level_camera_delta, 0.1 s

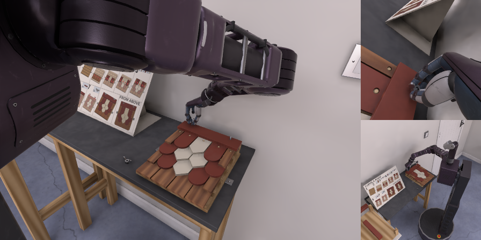R 71 395 681, -1 100 -1, -75 0 66, 6, tips 13 28 105, 21 47 106, 5 48 105, -9 36 47, -19 35 42. Base. Camera 475, 3 50 87, 100 -6 0

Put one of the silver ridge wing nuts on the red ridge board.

R500502500500500500494t502517494i497491496m500495497r500500500l500500500 B500500500
